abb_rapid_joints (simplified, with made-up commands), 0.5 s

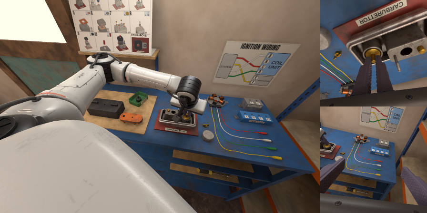R joints 24 65 33 141 -82 88 17, 382 -254 358, 73 47 -50, 57 -82 5, 128. L joints 86 47 -92 117 -124 86 -91, 513 213 82, 46 14 -88, -28 96 0, 10. Torso joints 369. Base. Head 42 43. Camera 132 56 494, 54 49 -68, 67 -74 0
T_ROB_R: MoveAbsJ [23.6,64.9,33.1,140.6,-82.1,88.3,16.7], v10, fine, tool0;
T_ROB_R: g_MoveTo 128.0;
T_ROB_L: MoveAbsJ [86.0,46.8,-92.2,117.3,-123.6,85.7,-91.3], v10, fine, tool0;
T_ROB_L: g_MoveTo 9.9;
Set_torso [369.4];
Set_base [0.0,0.0,0.0];
Set_head [42.0,42.9];

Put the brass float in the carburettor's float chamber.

T_ROB_R: MoveAbsJ [23.7,65.0,33.1,140.6,-82.1,88.3,16.7], v10, fine, tool0;
T_ROB_L: MoveAbsJ [84.9,46.9,-92.7,116.8,-124.7,84.6,-91.1], v30, fine, tool0;
T_ROB_L: g_MoveTo 23.1;
Set_base [0.0,0.1,0.0];
